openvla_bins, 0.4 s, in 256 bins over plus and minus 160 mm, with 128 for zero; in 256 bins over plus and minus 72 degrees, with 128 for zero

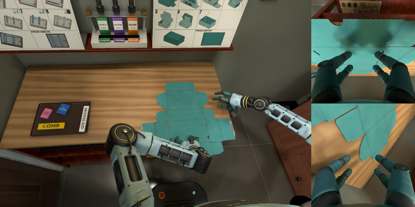R 356 -20 938, -64 -9 76, -62 -52 -58, 55, tips 19 -36 131, 19 35 131, -19 35 131, -19 -35 131. L 146 189 833, -10 -12 99, -99 4 -9, 51, tips 19 33 131, 19 -33 131, -19 -33 131, -19 33 131. Base. Camera 1637, 6 -47 -88

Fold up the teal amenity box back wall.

106 119 138 122 114 139 126 128 128 128 128 128 128 128 128 128 128 128 128 127 137 139 128 128 128 115 128 128 128 128 128 128 128 128 128 128 128 128 128 128 128
